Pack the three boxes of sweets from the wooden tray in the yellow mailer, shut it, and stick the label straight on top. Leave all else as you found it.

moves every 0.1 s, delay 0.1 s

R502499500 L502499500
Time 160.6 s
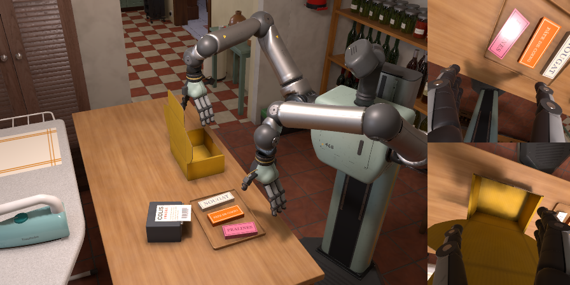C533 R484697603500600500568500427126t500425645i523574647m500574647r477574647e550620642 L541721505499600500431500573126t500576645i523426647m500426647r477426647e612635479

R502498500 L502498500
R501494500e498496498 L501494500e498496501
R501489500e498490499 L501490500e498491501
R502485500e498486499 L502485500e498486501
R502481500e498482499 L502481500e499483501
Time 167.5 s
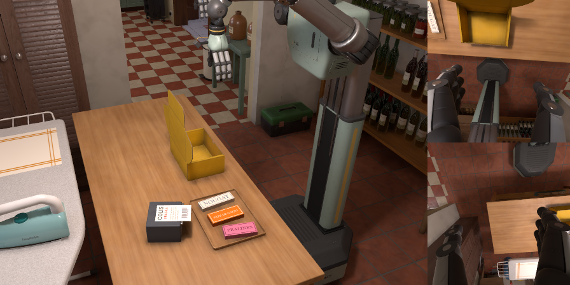C533 R488634742500600500536500407126t500425645i523574647m500574647r477574647e563557754 L505661625499600500463500593122t500571645i523431647m500431647r477431647e562573577

L501526458t500490500i500511500m500511500r500511500
L501528455500499500500t500492500i500511500m500511500r500511500
L500528455t500494500i500511500m500511500r500511500
L500528457500499500500t500494500i500511500m500511500r500511500
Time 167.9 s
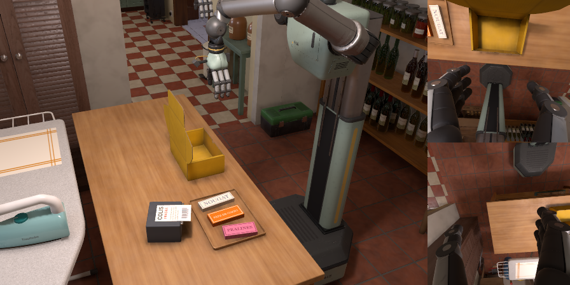C533 R488634741500600500536500407126t500425645i523574647m500574647r477574647e563557754 L504673606500600500461500592098t500560646i523444647m500444647r477444647e562578564

L501528457500498500500t500494500i500511500m500511500r500511500
L501528456t500492499i500511500m500511500r500511500
L500527457t500491499i500511500m500511500r500511500
L500528456500499501500t500491500i500510500m500510500r500510500
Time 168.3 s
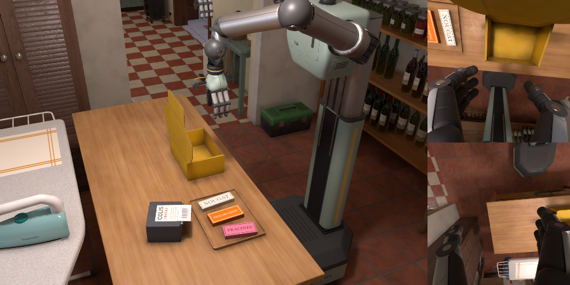C533 R488634742500600500536500407126t500425645i523574647m500574647r477574647e563557754 L504685588500600500459500591079t500553645i523457647m500457647r477457647e564585553

L500528456t500490500i500505500m500505500r500505500
R502499500 L500528456500499500500t500490500i500504500m500504500r500504500
L499527457500499500500t500490500e503524482
L500527457t500495500i500501500m500501500r500501500e504530480
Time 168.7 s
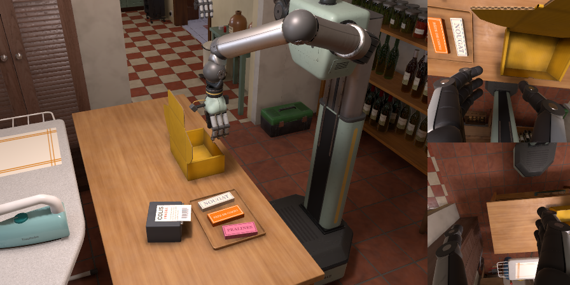C533 R488634742500600500536500407126t500425645i523574647m500574647r477574647e563557754 L503698568500600500458500591062t500543645i523464647m500464647r477464647e566592544

L500528456500498501500t500495499i500505499m500505499r500505499e504530482
L500528456t500499500i500501500m500501500r500501500e504530484
L500528456t500496500e502529488
L500529456500499500500t500494500i500502500m500502500r500502500e500526493
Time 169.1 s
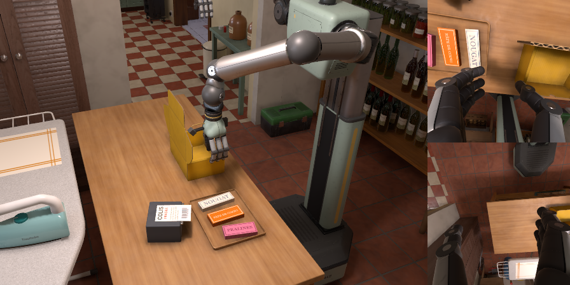C533 R488634742500600500536500407126t500425645i523574647m500574647r477574647e563557754 L502710550500600501457499590054t500539645i523467647m500467647r477467647e568605536

L499527457t500499500i500499500m500499500r500499500e500525495
L499524461499499501500t500499500e499526497
L501519470e498522500
L501512480500499500500e496512502
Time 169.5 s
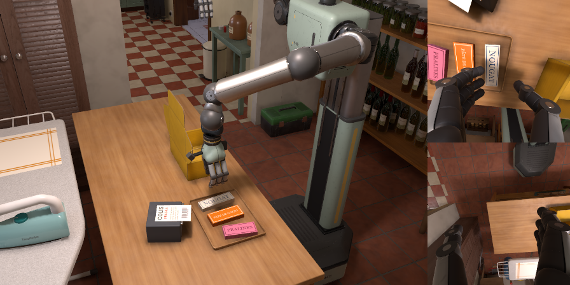C533 R488634742500600500536500407126t500425645i523574647m500574647r477574647e563558754 L501722532500600500455500589052t500536645i523466647m500466647r477466647e569616532

L501506490e496506503
Le497503503
hold
L501498500
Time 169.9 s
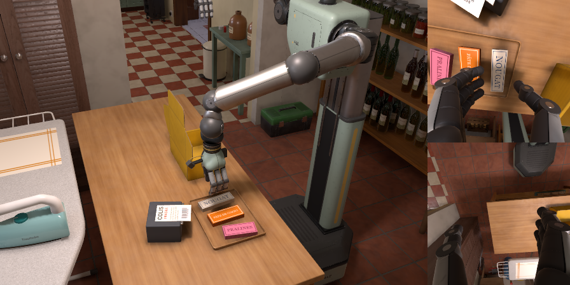C533 R488634742500600500536500407126t500425645i523574647m500574647r477574647e563557755 L501725528500600500455500589052t500536645i523466647m500466647r477466647e568619533

hold
hold
L502499500
L502498500
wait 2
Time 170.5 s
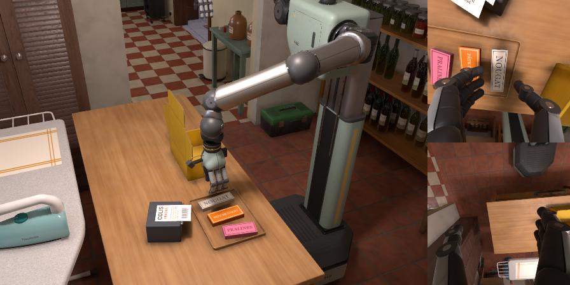C533 R488634742500600500536500407126t500425645i523574647m500574647r477574647e563557755 L501724528500600500455500589052t500536645i523466647m500466647r477466647e569619533

hold
L505508501
L508519501
L511529502
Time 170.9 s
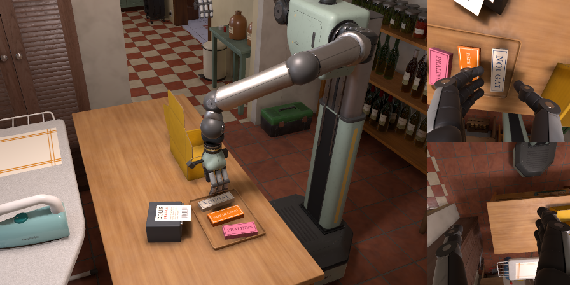C533 R488634742500600500536500407126t500425645i523574647m500574647r477574647e563557755 L502727528500600500455500589052t500536645i523466647m500466647r477466647e569619532

L511534502500499501500
L508531502
L505525501
L502518501500500500500
